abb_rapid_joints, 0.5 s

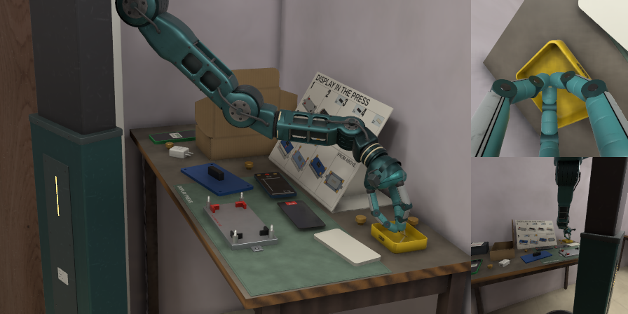R joints 54 41 46 -59 -46 -109, 364 -578 48, -2 -44 -90, 12 89 -44, 0, tips 0 -7 152, 7 4 152, -7 4 152. Torso joints 676. Base. Camera -915 -1381 731, 65 68 -34, 73 -68 2
MoveAbsJ [54.2,40.7,46.5,-58.5,-45.5,-109.0], vmax, fine, tool0;
g_MoveTo 0.0;
Set_thumb [0.0,-7.1,152.1];
Set_index [7.2,4.2,152.2];
Set_middle [-6.6,3.8,151.7];
Set_torso [675.6];
Set_base [0.0,0.0,0.0];

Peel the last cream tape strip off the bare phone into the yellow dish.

MoveAbsJ [54.2,40.6,47.2,-58.0,-45.8,-109.7], vmax, fine, tool0;
g_MoveTo 3.6;
Set_thumb [0.0,-9.8,152.7];
Set_index [9.7,5.5,152.7];
Set_middle [-9.7,5.4,152.3];
